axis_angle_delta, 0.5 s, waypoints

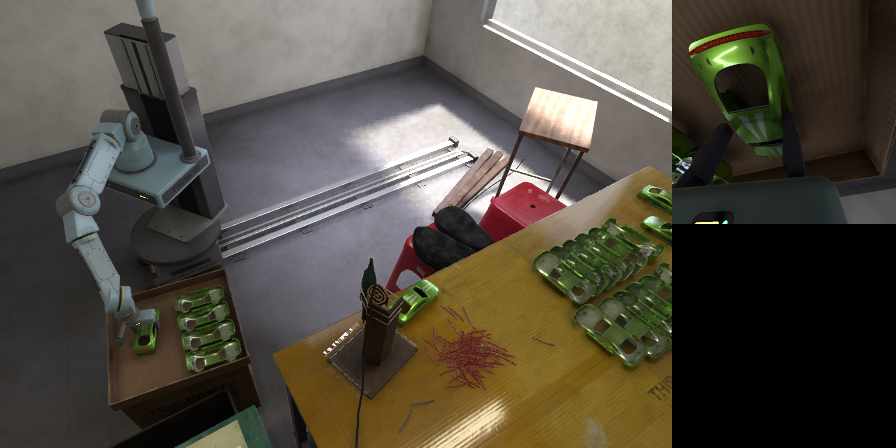R 580 375 466, 0 0 -100, 58 -81 0, 62. Base. Camera 969 1299 1807, -63 -27 -73, -41 91 1

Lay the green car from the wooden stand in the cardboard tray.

position: 0.1 -0.2 6.3; rotation: -0.40 0.90 0.18 0.4
